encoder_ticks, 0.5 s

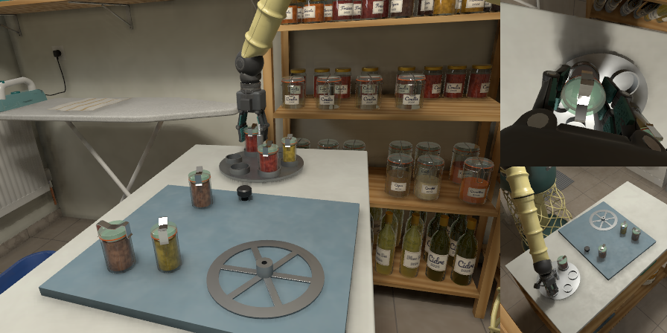R joints 131 23 -25 94 9 -34 71, 684 -625 73, 1 0 -100, -93 36 -1, 56. Torso joints 628. Base. Camera 614 481 410, 7 -93 -37, -100 -6 -6
3538,2305,1767,3112,2152,1663,2852,56,628,0,0,2048

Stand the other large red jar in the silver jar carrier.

3532,2312,1773,3111,2145,1671,2856,47,629,0,0,2048
